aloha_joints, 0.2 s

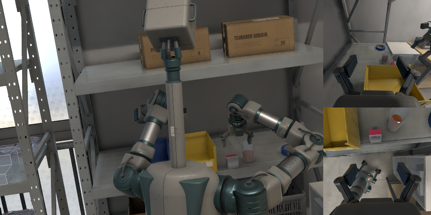R joints 105 26 -64 109 -93 99 50, 474 -21 1110, 37 24 -90, 54 -84 0, 96. L joints 141 -7 131 92 115 111 -119, 594 265 1199, 51 -86 -7, -86 -51 1, 96. Torso joints 275. Base. Camera -1108 -674 1744, 82 52 -25, 50 -86 -12
[2.468, -0.116, 2.289, 1.613, 2.003, 1.940, -2.072, 1.00, 1.827, 0.446, -1.109, 1.904, -1.628, 1.735, 0.878, 1.00, 0.275, 0.000, 0.000, 0.000]

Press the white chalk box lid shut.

done
